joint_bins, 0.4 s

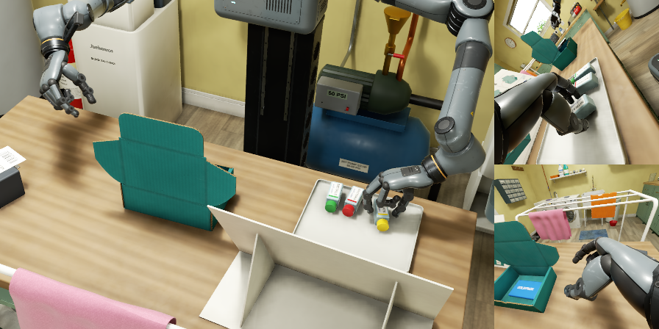R joints 5 56 -1 115 74 -54 44, 582 -271 190, 7 70 -71, 99 -11 -1, 31, tips 17 14 123, 26 79 125, 6 44 75, -13 40 67. L joints 10 87 -30 87 143 -57 -102, 471 436 31, 20 -16 -97, -28 94 -21, 46, tips 17 -16 124, 26 -78 124, 6 -78 124, -13 -40 67. Torso joints 652. Base. Camera 1551 480 1001, -73 -26 -64, -36 93 3

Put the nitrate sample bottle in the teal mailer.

128 128 128 128 128 128 128 84 128 128 128 128 128 128 128 128 128 128 128 128 128 128 128 128 128 128 128 90 128 123 128 128 130 128 128 131 127 128 128 127 128 128 128 128
